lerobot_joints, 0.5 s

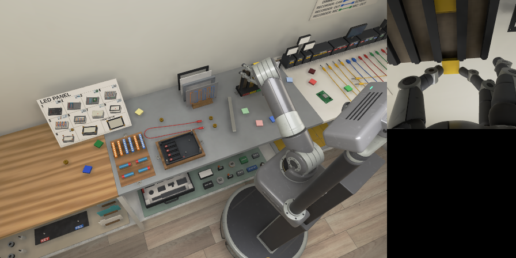R joints 4 54 -38 126 28 -113 -15, 632 -339 219, 96 -28 5, 28 95 12, 35, tips 0 -31 176, 30 101 173, 0 28 178, -30 101 173. Torso joints 795. Base. Camera -49 676 1334, 43 -33 -84, -62 -79 0
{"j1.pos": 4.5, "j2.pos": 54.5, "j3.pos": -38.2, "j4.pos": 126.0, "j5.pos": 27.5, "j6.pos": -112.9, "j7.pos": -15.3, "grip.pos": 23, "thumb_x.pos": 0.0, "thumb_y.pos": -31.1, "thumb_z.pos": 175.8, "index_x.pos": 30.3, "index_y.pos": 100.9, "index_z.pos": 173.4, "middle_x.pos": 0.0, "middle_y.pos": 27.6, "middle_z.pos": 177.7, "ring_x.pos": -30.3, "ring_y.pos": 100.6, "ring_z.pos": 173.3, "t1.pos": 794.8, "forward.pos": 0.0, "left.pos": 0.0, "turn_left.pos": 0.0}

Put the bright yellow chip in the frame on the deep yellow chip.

{"j1.pos": 4.4, "j2.pos": 54.6, "j3.pos": -38.4, "j4.pos": 126.0, "j5.pos": 27.2, "j6.pos": -112.5, "j7.pos": -15.4, "grip.pos": 14, "thumb_x.pos": 0.0, "thumb_y.pos": -24.5, "thumb_z.pos": 174.4, "index_x.pos": 30.3, "index_y.pos": 100.7, "index_z.pos": 173.5, "middle_x.pos": 0.0, "middle_y.pos": 19.3, "middle_z.pos": 176.2, "ring_x.pos": -30.3, "ring_y.pos": 100.4, "ring_z.pos": 173.4, "t1.pos": 794.6, "forward.pos": -0.1, "left.pos": 0.0, "turn_left.pos": 0.0}
